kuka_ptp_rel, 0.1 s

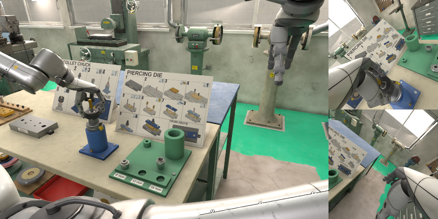R joints 80 92 -35 86 -88 96 -164, 545 -440 1250, 0 0 -100, 100 0 0, 104, tips 9 -10 133, 25 112 135, 7 113 135, -11 113 131. L joints 128 72 -124 135 67 -38 73, 564 155 1027, -1 1 -100, -91 43 1, 43, tips 14 -21 134, 26 -79 135, 7 -79 135, -11 -45 61. Torso joints 624. Base. Camera -2 -413 1400, 81 38 -44, 41 -91 -3

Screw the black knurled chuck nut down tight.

R: PTP_REL {A1 0.10, A2 -0.10, A3 -0.03, A4 0.04, A5 -0.09, A6 0.08, A7 0.10}
L: PTP_REL {A1 -1.03, A2 0.38, A3 2.14, A4 -2.12, A5 11.44, A6 2.17, A7 -16.78}
L: GRIP(27.9)
